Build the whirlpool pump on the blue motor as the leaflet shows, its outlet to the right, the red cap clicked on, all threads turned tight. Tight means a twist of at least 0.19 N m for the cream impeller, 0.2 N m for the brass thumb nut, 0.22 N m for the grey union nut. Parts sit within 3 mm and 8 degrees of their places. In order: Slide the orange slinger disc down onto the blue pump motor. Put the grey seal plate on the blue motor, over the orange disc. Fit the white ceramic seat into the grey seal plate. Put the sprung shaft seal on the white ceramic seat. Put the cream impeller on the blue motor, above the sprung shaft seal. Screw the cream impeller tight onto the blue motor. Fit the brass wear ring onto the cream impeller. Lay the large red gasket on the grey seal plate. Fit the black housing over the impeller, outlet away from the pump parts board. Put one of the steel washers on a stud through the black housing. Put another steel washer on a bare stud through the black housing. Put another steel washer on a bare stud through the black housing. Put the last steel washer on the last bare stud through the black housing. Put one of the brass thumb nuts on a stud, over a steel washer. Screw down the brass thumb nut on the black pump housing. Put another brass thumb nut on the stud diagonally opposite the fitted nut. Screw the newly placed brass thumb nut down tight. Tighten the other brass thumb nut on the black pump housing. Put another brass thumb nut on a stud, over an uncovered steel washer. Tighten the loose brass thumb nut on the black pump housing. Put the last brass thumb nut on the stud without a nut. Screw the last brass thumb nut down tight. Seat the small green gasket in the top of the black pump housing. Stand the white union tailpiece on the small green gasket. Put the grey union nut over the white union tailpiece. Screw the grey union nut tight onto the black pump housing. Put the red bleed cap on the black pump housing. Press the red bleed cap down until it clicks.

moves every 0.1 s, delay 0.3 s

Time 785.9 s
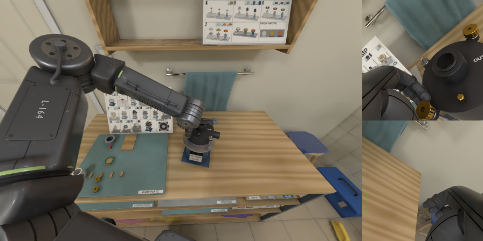C542 R619557290500600500531500595081t513490603i518589604m503590605r489590602l476588586e620532195 L507596343501600498517498402025t513479605i520443605m506442606r492466551l481465545e439521322 E518542

Lm499500500
Lm500499500r500500501l500500501
Li500499500m500498500r500500502l501502503
Lt499495500i500503501m500504501r500500504l501502505
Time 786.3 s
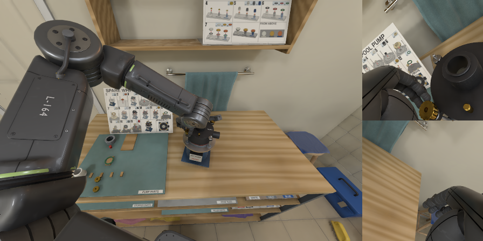C542 R619557290500600500531500595081t513490603i518589604m503590605r489590602l476588586e620532195 L507595343500600500532500405024t513479605i520443605m506444605r492466551l481465545e447516320 E518542

Lr500500504
Li500504500m500504500
Lt500494498m500503498r500500501
Lt502480493i499508497m500508495r500500498l500500498
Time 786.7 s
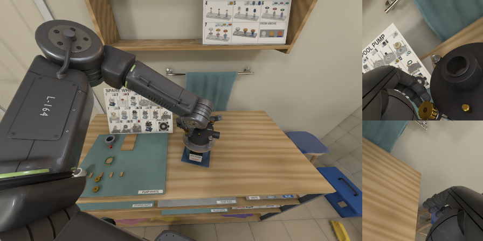C542 R619557290500600500531500595081t513490603i518589604m503590605r489590602l476588586e620532195 L507595343500600500532500405022t513478605i520443605m505444606r492466554l482467549e447516320 E518542

Lt503471487i498513495m499513493
L498499499500506500500t503475490i498511496m499511495r500500497l501500498e498495497
L498499500500516500500t502477492m499511496l501500498
L498498500500531500500t502473489i498513496m500514495r500500498e476495494
L498499500500547500500t501476490i499512496m500512495r500500498l500500498
L498499499500559500500t501475489m500512495r500500498l500500498e441521499
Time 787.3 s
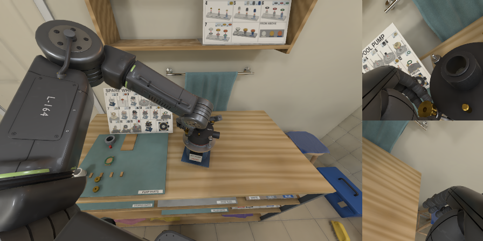C542 R619557290500600500531500595081t513490603i518589604m503590605r489590602l476588586e620532195 L507596343500600500531500405016t514474604i520446605m505446605r492466553l482467548e447516320 E518542

L498499499500566500500r500500498
L498499499500569499500t500476490i498511496r500500498l500500498e434538497
L498499499500570499500t499478492i498510497m500511496r500500498
L498499500500570499500t499480493r500499498l500499498e455535495
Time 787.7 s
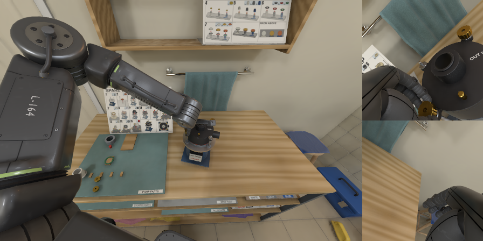C542 R619557290500600500531500595081t513490603i518589604m503590605r489590602l476588586e620532195 L507595343500600499492499400016t514475604i520446605m504446605r492466551l482467546e437516319 E518542

L498499500501569498500i499510497m501510496e468535498
L499499500501568498500t500483494i499509497e478544504
L499499500500568497500t500484494i499508497m501509496r499499499l500499499
L499499500500569497500t500484495i499507498
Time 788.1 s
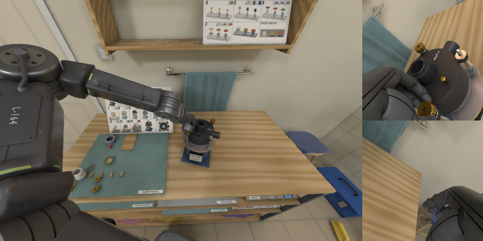C542 R619557290500600500531500595081t513490603i518589604m503590605r489590602l476588586e620532195 L507595343498600498427497431016t513474604i519445605m504445605r492466549l482467544e420526318 E518542

L499499500499570497500t500482494i499508498m499510496
L499499499498571498500t501478492i499510497m499512495r500499499e532527519
L500499499498571498500t501477491i498511497m499513495e544515520
L500499499498563498500t501478492e545506517
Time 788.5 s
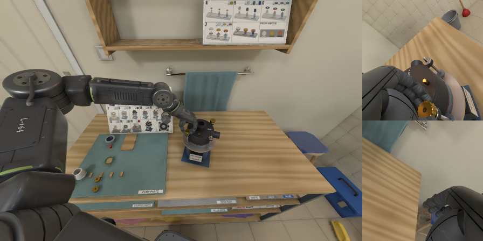C542 R619557290500600500531500595081t513490603i518589604m503590605r489590602l476588586e620532195 L507595343497600500400497495017t512475604i520446605m506445605r492465547l482465543e416538320 E518542

L500498498499544498500t501479492i498510497m500512495
hold
Lt501481493i499508497m500510496
Lt501482493
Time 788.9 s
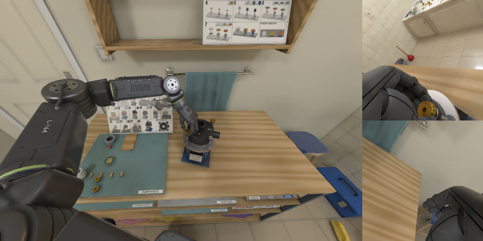C542 R619557290500600500531500595081t513490603i518589604m503590605r489590602l476588586e620532195 L507595343499600501423499563016t512474604i520446605m505445605r492464547l482465543e426545325 E518542

Lt501484495i499506498m499509497
Lt500487496i499504499m499507498
Lt500492498i500502500m500504499
Lt500498500i500501500m500501500
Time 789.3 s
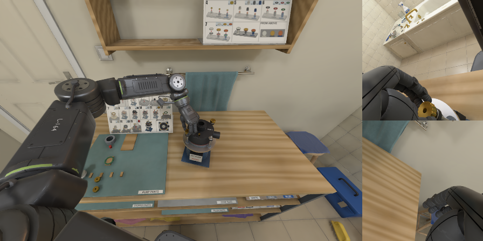C542 R619557290500600500531500595081t513490603i518589604m503590605r489590602l476588586e620532195 L507595343500600500437500578017t512475604i520447605m506445605r492464547l482465543e431545327 E518542

Lt500501500i500499500m501499500
Lm500498500
Lt500501499i500498499m500497499
Li500497500
Lt500501500i500498500
hold
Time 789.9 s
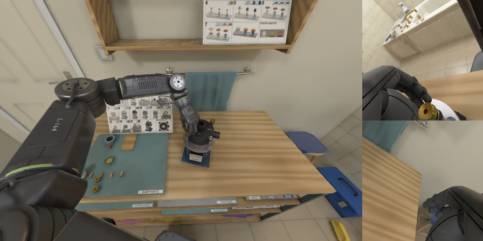C542 R619557290500600500531500595081t513490603i518589604m503590605r489590602l476588586e620532195 L507595343500600500437500578022t512479605i520445605m506444605r492464547l482465543e431545327 E518542

L499500499500495500500
L499500499500483500500
L499500500500467500500r500500501l500500501e475494491
L499500500500449500500r500501502
L498499500500436500500i500499500r500501503l500501502e461479481
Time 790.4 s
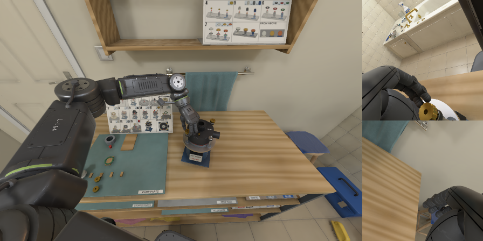C542 R619557290500600500531500595081t513490603i518589604m503590605r489590602l476588586e620532195 L507595343500600500436500577025t512480605i520443605m505442605r492464547l482465543e430545327 E518542

L499499499500428499500r500503504l501502505
L499498499501426498500r500501505e478458479
L500498498501430498500
L500498497500434497500e498466488
